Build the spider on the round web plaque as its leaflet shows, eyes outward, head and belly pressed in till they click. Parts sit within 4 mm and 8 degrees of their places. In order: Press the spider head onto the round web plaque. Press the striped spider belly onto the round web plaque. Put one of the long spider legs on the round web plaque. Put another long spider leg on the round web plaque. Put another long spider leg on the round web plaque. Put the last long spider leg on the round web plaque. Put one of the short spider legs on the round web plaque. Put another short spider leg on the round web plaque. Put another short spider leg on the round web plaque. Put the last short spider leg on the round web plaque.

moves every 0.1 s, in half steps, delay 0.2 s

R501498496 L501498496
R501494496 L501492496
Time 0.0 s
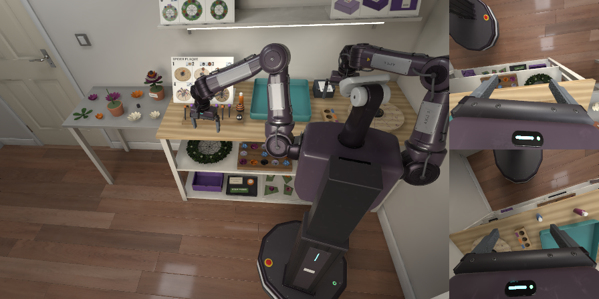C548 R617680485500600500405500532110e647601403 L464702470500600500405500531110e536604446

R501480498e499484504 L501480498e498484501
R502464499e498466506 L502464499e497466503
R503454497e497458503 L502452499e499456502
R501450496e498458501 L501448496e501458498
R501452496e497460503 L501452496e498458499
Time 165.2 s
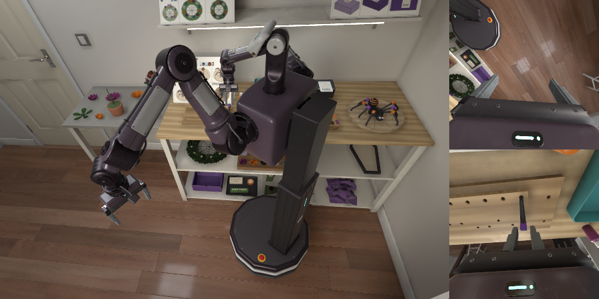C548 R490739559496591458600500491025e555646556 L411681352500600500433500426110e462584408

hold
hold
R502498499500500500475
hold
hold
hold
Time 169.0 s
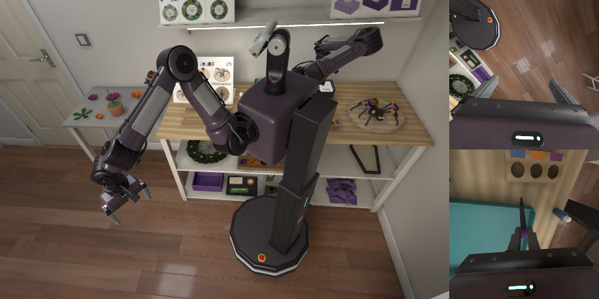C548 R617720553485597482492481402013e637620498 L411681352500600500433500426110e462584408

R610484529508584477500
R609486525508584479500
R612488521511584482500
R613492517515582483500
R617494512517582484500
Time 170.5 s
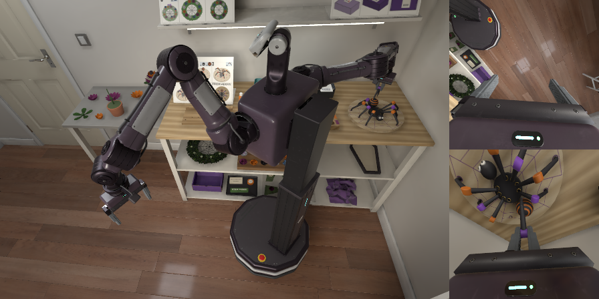C548 R716724556529592525431502572013e645643486 L412681352500600500433500426110e462584408

R528540495
R503526503
hold
R496498499
hold
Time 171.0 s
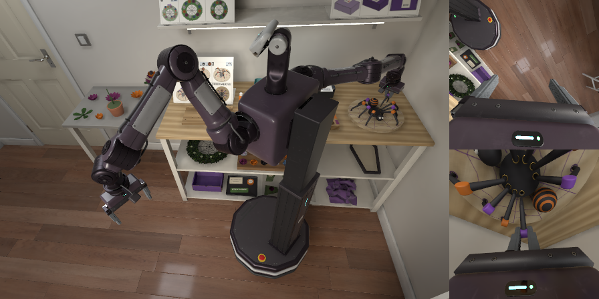C548 R725733554532591527436500577013e645651491 L412681352500600500433500426110e462584408

hold
hold
hold
R496498501
hold
hold
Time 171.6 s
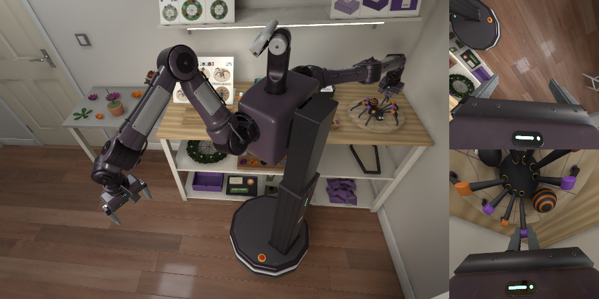C548 R725733554532591527436500577013e645651491 L412681352500600500433500426110e462584408

R499498498
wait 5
R499498498
hold
hold
hold
R499504496
R499512496
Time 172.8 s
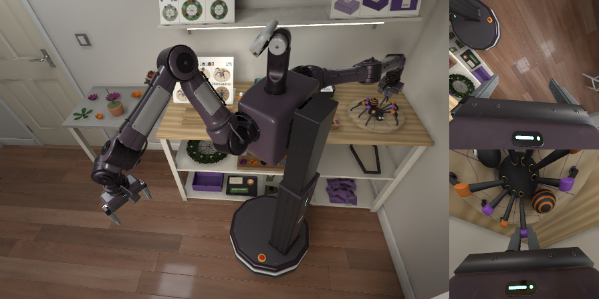C548 R724733554532591527436500577013e645651491 L412681352500600500433500426110e462584408

R499518498502500499500
R498518499
R499516498
R501516498
R501516498
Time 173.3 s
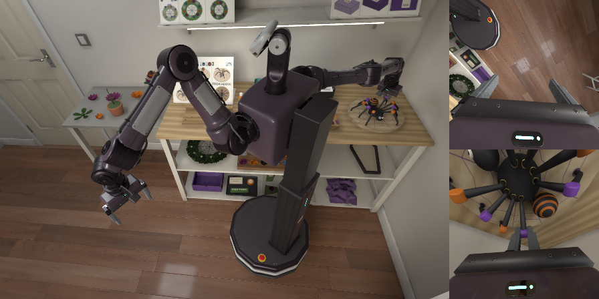C548 R724738554533590528436499577013e645653490 L412681352500600500433500426110e462584408

R499514498
R499508498
hold
hold
R499498498498500499512
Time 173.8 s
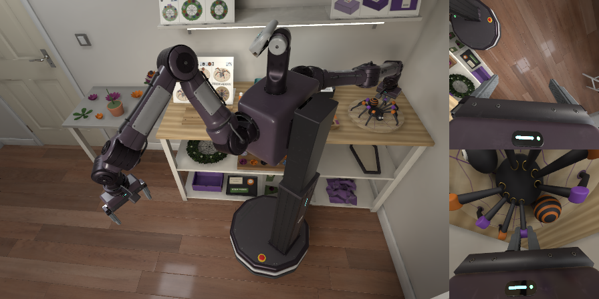C548 R724741554533590528436499577013e645656491 L412681352500600500433500426110e462584408

hold
hold
R499498498
hold
hold
hold
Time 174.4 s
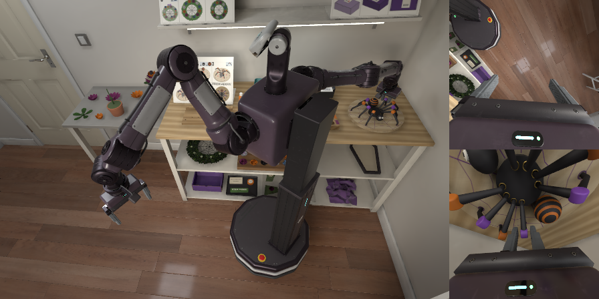C548 R724741554533590527436500577025e645655491 L412681352500600500433500426110e462584408

hold
R500484500
R498470499
R499456498
R497444495499500502500
R484436483494500509500
R468434471488500515525
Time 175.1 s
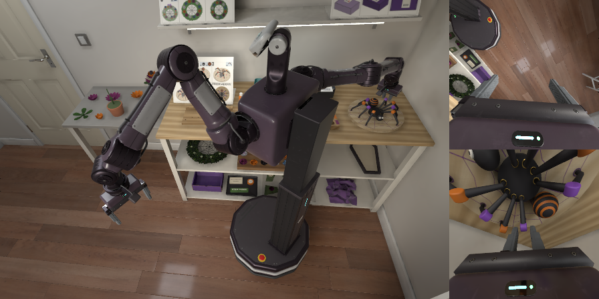C548 R724734554533591527436500577025e645650490 L412681352500600500433500426110e462584408

R458438462481500524500
R453446459475500531500
R454454463473500532500e479468588
R457458466476500529500e473472586
R467464475484500521500e478480558
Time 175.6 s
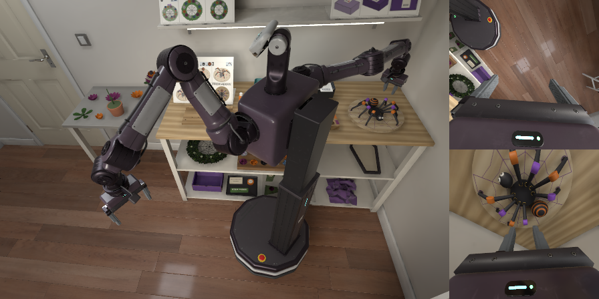C548 R715717545514598512436500577050e642638500 L412681352500600500433500426110e462584408

R478474480491500512500e486486531
R489486487494500507500
R496496493
hold
R499500498
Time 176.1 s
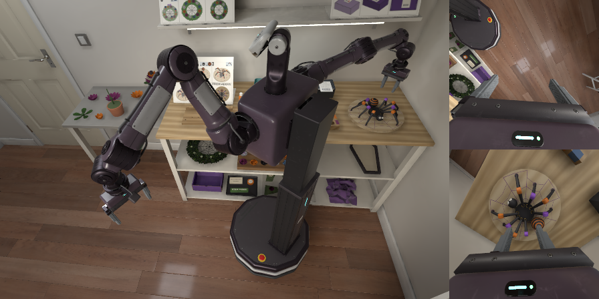C548 R709711540500600500436500577050e639635509 L412681352500600500433500426110e462584408

hold
hold
hold
hold
hold
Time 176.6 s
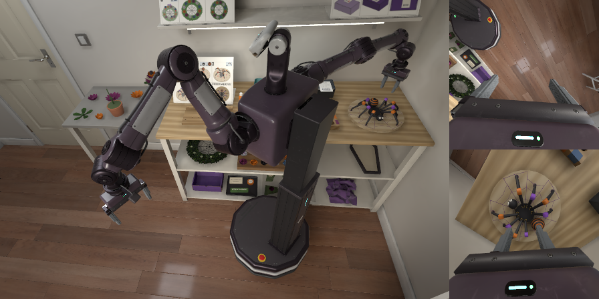C548 R709711540500600500436500577050e639635509 L412681352500600500433500426110e462584408

hold
hold
hold
hold
hold
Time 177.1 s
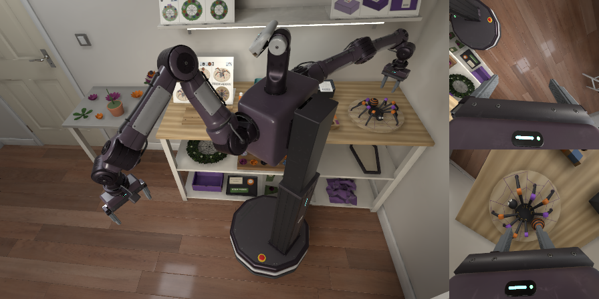C548 R709711540500600500436500577050e639635509 L412681352500600500433500426110e462584408

done
